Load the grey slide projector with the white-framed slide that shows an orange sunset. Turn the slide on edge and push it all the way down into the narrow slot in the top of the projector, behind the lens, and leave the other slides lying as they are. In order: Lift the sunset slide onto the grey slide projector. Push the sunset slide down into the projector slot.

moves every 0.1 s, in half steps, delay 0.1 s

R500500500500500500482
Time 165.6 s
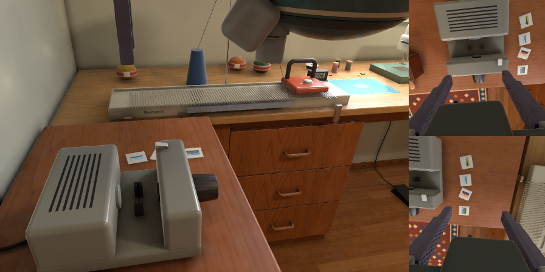C530 R456533429500600500480500598080e488491471 L471532363500600500480500598080e503487320

R502508498500502500500
R507522495500504500500e503500508
R517550490500508500500e508508513
R528580485500510500500
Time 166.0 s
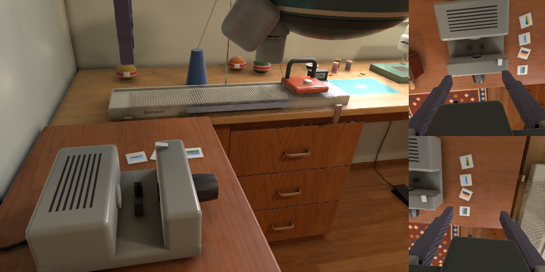C530 R457536428500600500482500598071e488492471 L471532363500600500480500598080e503487320

R535600482500512500500
R535606480500514500500
R535608480498514500500
R533606482498514500500
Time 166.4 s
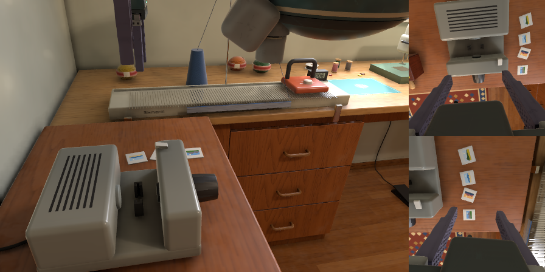C530 R465560424500600500493500600062e490501473 L471532363500600500480500598080e503487320

R530606484500514500500
R526608485500514500500
R522608487498514500500
R519610490498514500500
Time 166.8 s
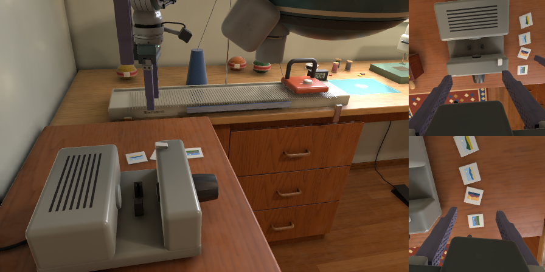C530 R470579421501600501501499600062e491509472 L471532363500600500480500598080e503487320

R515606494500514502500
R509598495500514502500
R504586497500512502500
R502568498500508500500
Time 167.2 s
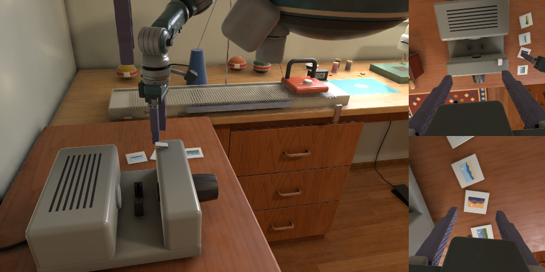C530 R473600420501600500511500599062e493519467 L471532363500600500480500598080e503487320

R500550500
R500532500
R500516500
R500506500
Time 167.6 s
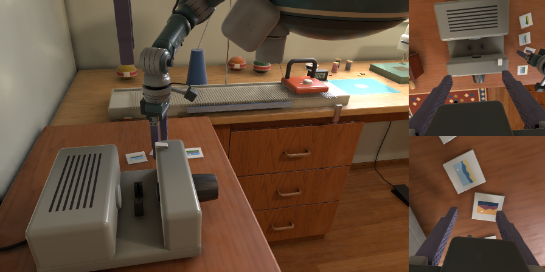C530 R473610420501600500514500599062e495524464 L471532363500600500480500598080e503487320

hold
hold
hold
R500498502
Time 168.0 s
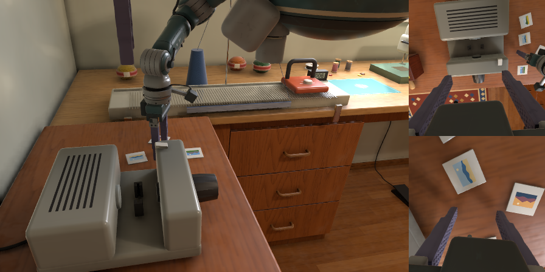C530 R473610420500600500514500599062e495524464 L471532363500600500480500598080e503487320

R500486502
R497476510
R491478539500504500500
R485486571500506500500
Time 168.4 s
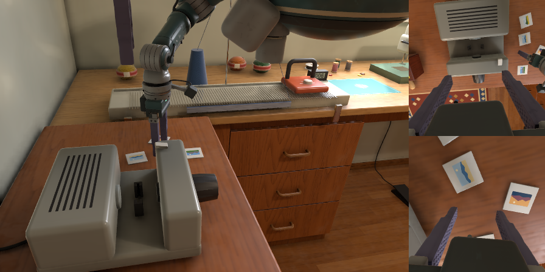C530 R472607423500600500515500599062e495522467 L471532363500600500480500598080e503487320

R484500581500510500500
R485514571500512500500
R492522545500512500500
R497522522500508500500
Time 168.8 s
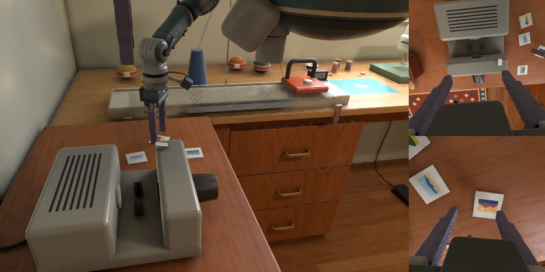C530 R469608437500600500522500598062e498519474 L471532363500600500480500598080e503487320

R499514504
R500506500
hold
hold
R500494500
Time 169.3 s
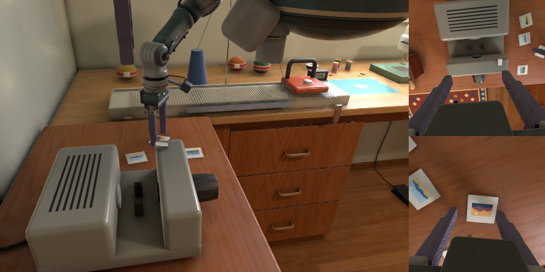C530 R469610437500600500523500597062e499520474 L471532363500600500480500598080e503487320

R500488502
R497480506
R497480510
R496496512
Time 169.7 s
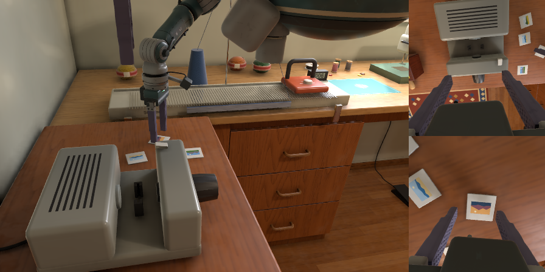C530 R469607438500600500523500597062e499518476 L471532363500600500480500598080e503487320

R499516510
R501522506
R500516502
hold
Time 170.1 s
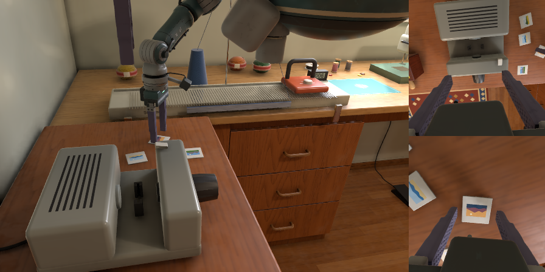C530 R469610440500600500523500597062e499520475 L471532363500600500480500598080e503487320

R500502500
hold
hold
R500508500
R500516498
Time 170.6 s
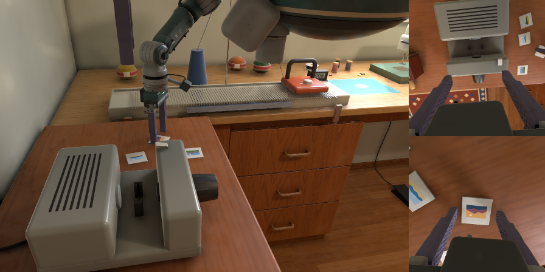C530 R469610440500600500523500597062e499520475 L471532363500600500480500598080e503487320

R502516498
R500510498
hold
hold
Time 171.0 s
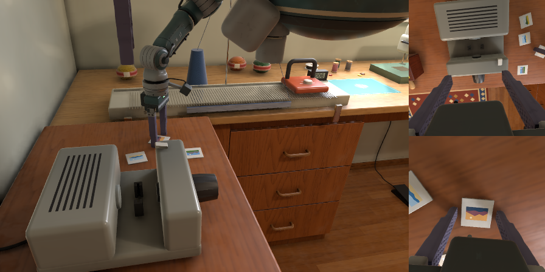C530 R469613440500600500523500597062e499521474 L471532363500600500480500598080e503487320

R498502500500500500481
hold
hold
hold
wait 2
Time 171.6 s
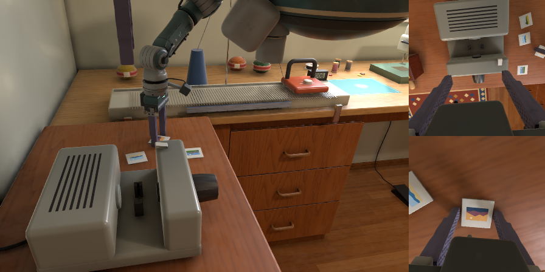C530 R469613440501600500523500597050e499521473 L471532363500600500480500598080e503487320

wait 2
R502500500 L500500500500500500460
R502492500500500502490 L499504504504502502460
R500480502 L497510510508502503460e503500492
R498460500496504499500 L496518518513504506500
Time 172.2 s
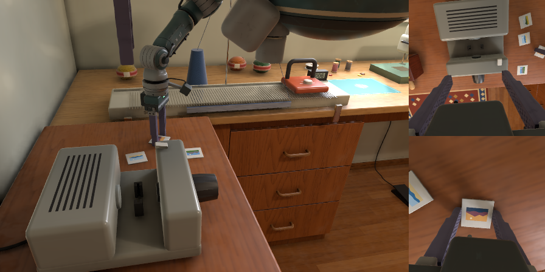C530 R469613440500600500523500597049e499521474 L471532364499600501481499598080e503487320

R498444500492510497500 L493526523517506508460
R500436500485518494500 L492530529521506511460
R500434500481526493500 L490532531521506511460
R500434498477528493500 L490532529521506509500
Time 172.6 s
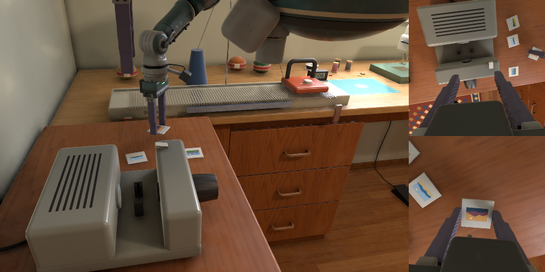C530 R469601440501600493532506594049e502514481 L470537369493599514485485598047e504492316

R501434496477528493500 L492532529521508509500
R499436492477528493500 L492530529521508511500
R496436485477528493500 L492530529521508511500
R493440477477528493500 L490530529521506509500
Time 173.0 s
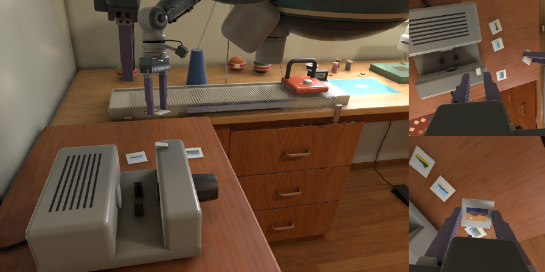C530 R469587439503597476551519584049e506508487 L468544375488595528492471595020e506499313

R490444468477528493500 L490532529521506509500
R489452458477528493500 L492532529523506511500
R488462450477528493500 L492532527521506511500
R485472444477530493500 L490530529521506511500
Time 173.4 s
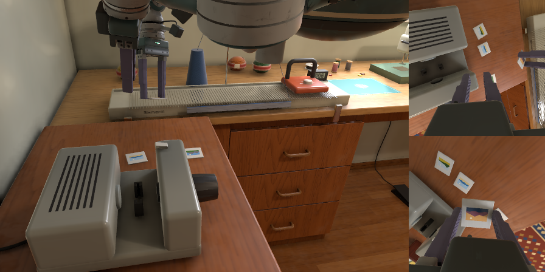C530 R467577433501593463566527570049e507505489 L466550380484590541498458591020e508505311

R484482439477528493500 L490530529521506511500
R482490437476528495500 L491530527521506511500
R482494435476528495500 L492532529521508509500
R484498435476528495500 L492532529521508509500
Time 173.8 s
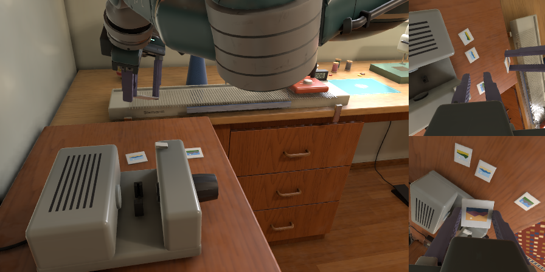C530 R463573419495584447581534548049e505508487 L464557387480580556506444582020e512514311

R484500437477528493500 L492530529521506511500
R485500444477528493500 L493526523521506511500
R486500452478528495500 L493520519519506510500
R490500465482522498500 L494514513515504508500
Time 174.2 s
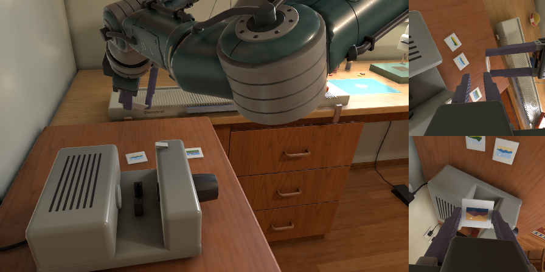C530 R460573407487575435590536525049e504512484 L463563392478570568514433573020e515521312

R495500477488514498500 L497508508509502505500
R497498490
L500502500502500500500
R500500500500500500500
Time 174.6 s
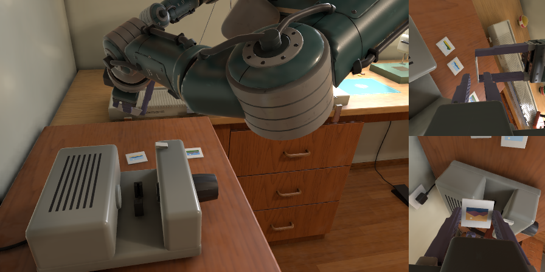C530 R459573403482571432592537514049e504513484 L462564394477565573518429569020e517523312

hold
L500500500
L499504506
L496512514
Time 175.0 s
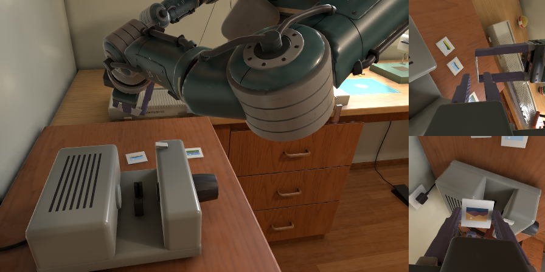C530 R459573403482571432592537514049e504513484 L462564394477564573518429568020e517523312

L493520523498500500500
L492526531496500499500
L492524529496498499500
L493518519
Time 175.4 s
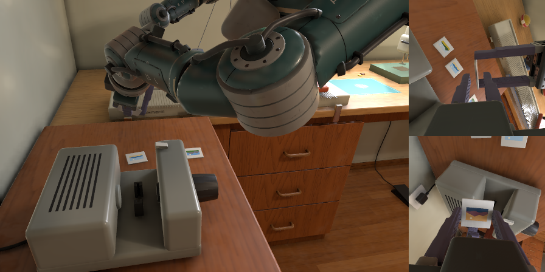C530 R459573403482571432592537514049e504513484 L461569399477566572517430569020e515525317

L497510510
hold
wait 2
L500500500500500500480
hold
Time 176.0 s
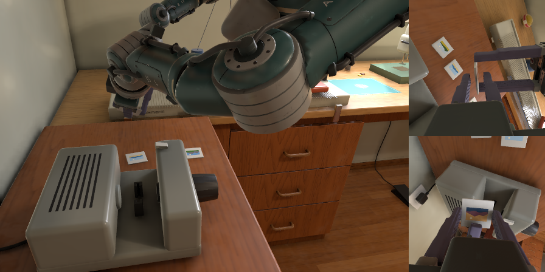C530 R459573403482571432592537514049e504513484 L460571401477566571517431570020e514526320

hold
hold
hold
hold
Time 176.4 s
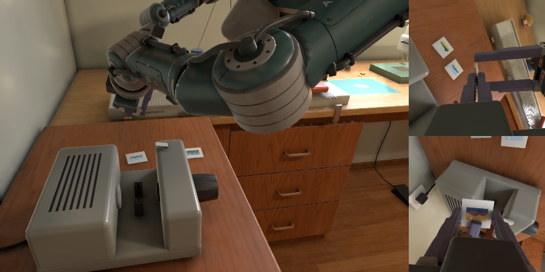C530 R459573403483571431592537514049e504513484 L460571401477566571517431570002e514526320

R500500500500500500513
hold
hold
hold
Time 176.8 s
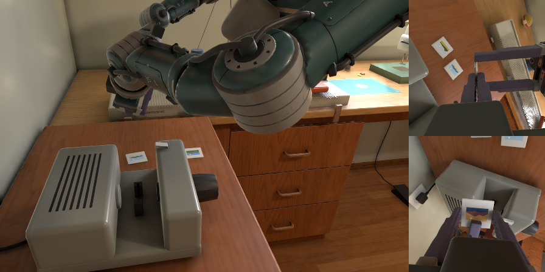C530 R459573403483571431592537514052e504513484 L460570401477566571517430570002e514526320

hold
hold
R499496504 L500500498498502500500
R503488510 L501498496494506501500
R505476521 L501498490488514502500
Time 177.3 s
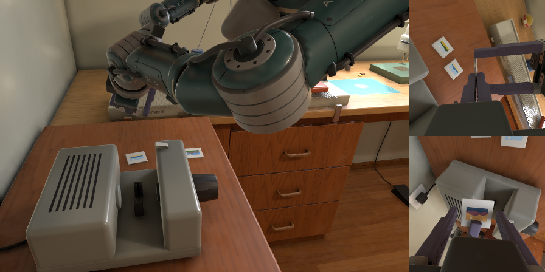C530 R459572403483571431592536514062e504513484 L460571401477566571517431570002e514526320

R508466531 L504498482483524504500
R508464535 L507498475479530505500
R508470531 L509496465477530505500
R505478523 L509496461475530505500
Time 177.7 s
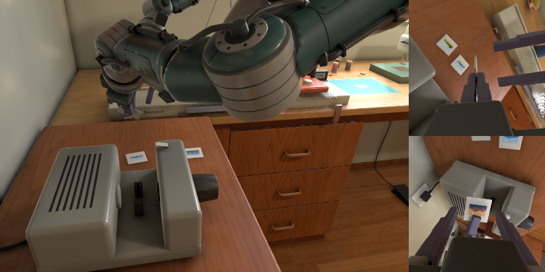C530 R461566409482571432592537514062e509507489 L461570397486575565532441574002e510521320

R504486513 L509496459477530503500e484466498
R503492506 L511496459477530503500
L510496457477530505500
L511498459477530505500
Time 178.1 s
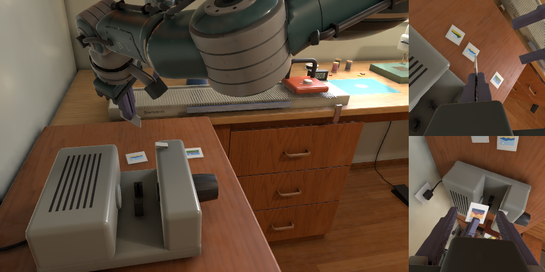C530 R461563412482571431592537514062e510506490 L463569388497584554549454574002e507514320

L509498461477530505500
L509496461475530505500
L509496459475530505500
L511496459477530505500
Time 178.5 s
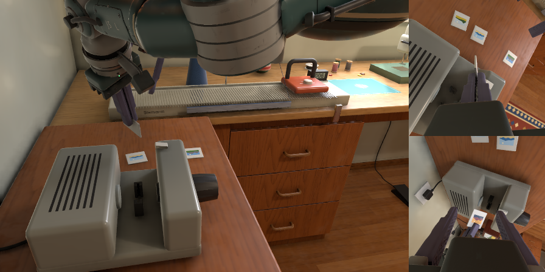C530 R461563412482571431592537514062e510506490 L465569381503591542564466569002e506511320

L511498459477530503500
L511500461477530503500
L509504461477530505500
L511510463477530505500
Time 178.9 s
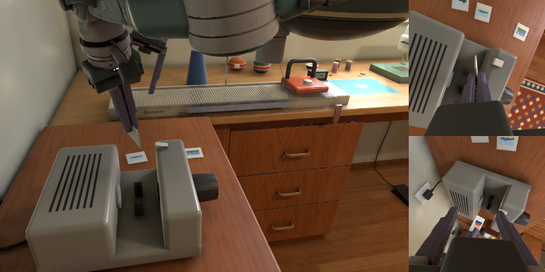C530 R461563412483571431592537514062e510506490 L467568372507597523580481556002e504507320

L509518465477530505500
L508524469477530505500
L507532475477530505500
L504536482477528503500
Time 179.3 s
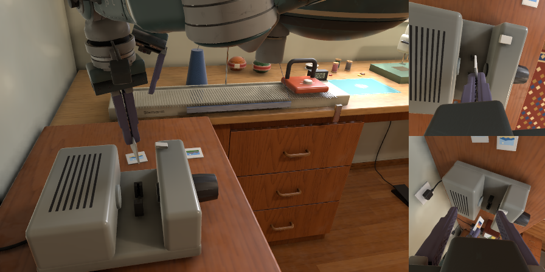C530 R461563412483571431592537514062e510506490 L469572365506600506591492540002e504506322

L503540490477528503500
L501540494479526505500
L501538496485520504500
L500532498492510503500
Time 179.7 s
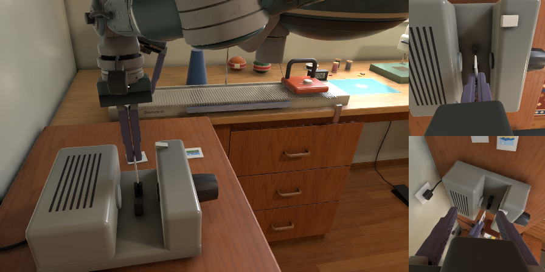C530 R461563412483571431592536514062e510506490 L470580363503599490597499522002e503509328

L500526500
L500518502
L500512500
L500508500
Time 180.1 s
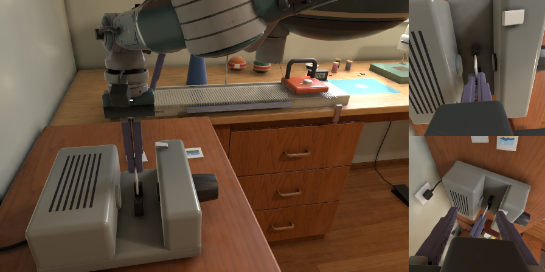C530 R461563412483571431592537514062e510506490 L470585363502599487598500520002e503511329

hold
hold
hold
L500502500
L500506498502500498500
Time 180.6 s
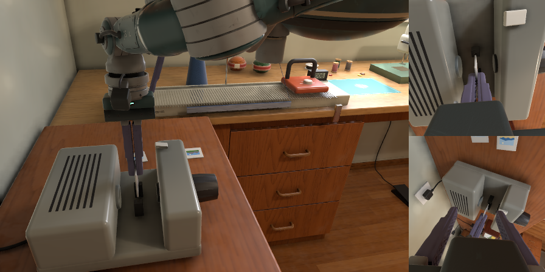C530 R461563412483571431592537514062e510506490 L470586362502599488598500520002e503511329

L502508496
L500506498
L500504500
L500504500
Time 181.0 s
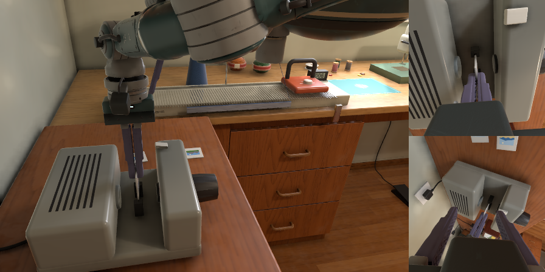C530 R461563412483571431592537514062e510506490 L470587362503599489598499520002e503512329

hold
L500504500
L500504500
L500504500
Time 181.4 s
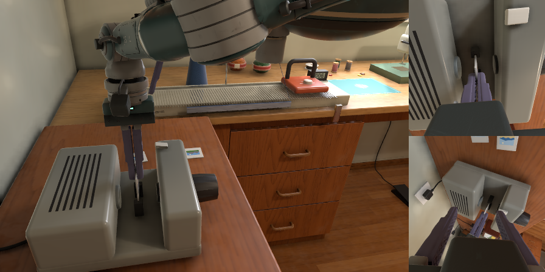C530 R461563412483571431592537514062e510506490 L470588362503599488598499520002e503512329

L500506500
L500508500e498496504
L500510500
L500510500
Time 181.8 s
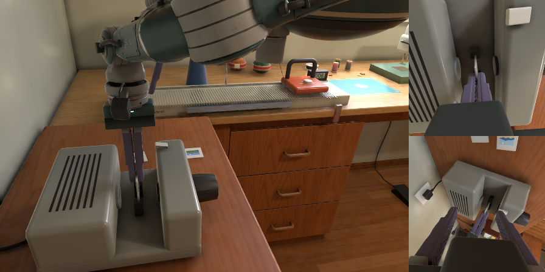C530 R461563412483571431592537514062e510506490 L470589362503599488598499520002e503512330

L500510500
L500510500
L500510500
L500510500
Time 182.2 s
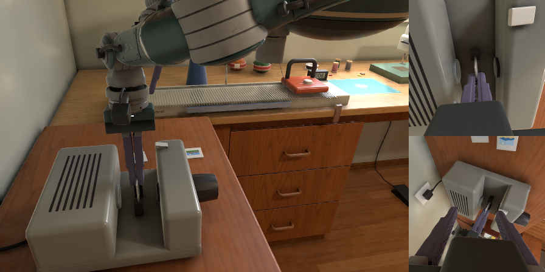C530 R461563412483571431592537514062e510506490 L470592362503599488598499520002e504513330

L500510500
L500510500
L500510500
L500510500
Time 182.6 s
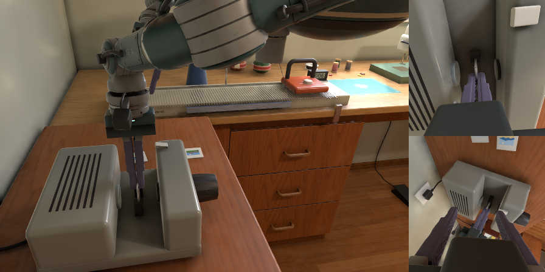C530 R461563412483571431592537514062e510506490 L470594362503599488598499520002e504514331

L500508500
L500508500
L500508502
L500506502
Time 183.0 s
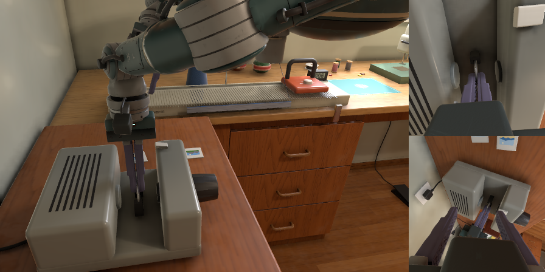C530 R461563412483571431592537514062e510506490 L470595362503599488598499520002e504515332

L500500500
hold
hold
hold
